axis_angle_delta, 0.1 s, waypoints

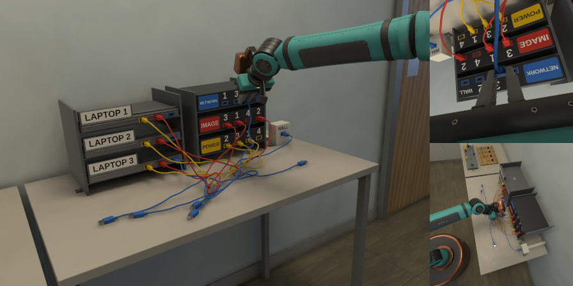R 744 232 245, 76 -1 -65, 1 100 0, 16. Camera -329 789 471, 88 -37 -30, -40 -92 -5

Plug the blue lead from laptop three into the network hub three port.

position: 3.6 -2.8 -0.1; rotation: 0.05 -0.07 1.00 5.9; gripper: 0.0
